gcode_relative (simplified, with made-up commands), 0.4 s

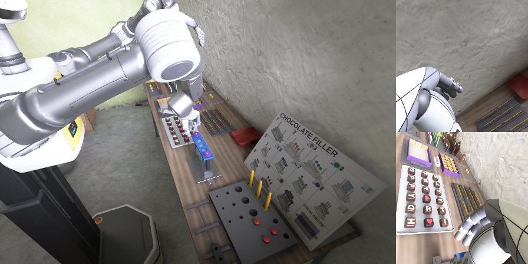R 559 8 155, 1 -1 -100, 63 78 0, 28, tips 15 29 134, 26 73 135, 7 73 136, -11 43 71. L 655 252 473, 0 0 -100, -100 0 0, 104, tips 9 10 133, 25 -112 135, 6 -113 135, -11 -113 131. Base. Camera 371 -698 697, 24 76 -60, 94 -33 -4

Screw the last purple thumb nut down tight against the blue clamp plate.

T1 G91 G1 X19.3 Y-21.4 Z0.1 A-0.3 B0.0 C6.1 S27.9
T1 M100 (thumb) -0.5 -3.4 0.1
T2 G91 G1 X0.3 Y0.1 Z-0.2
M100 (base) 0.0 0.2 0.1
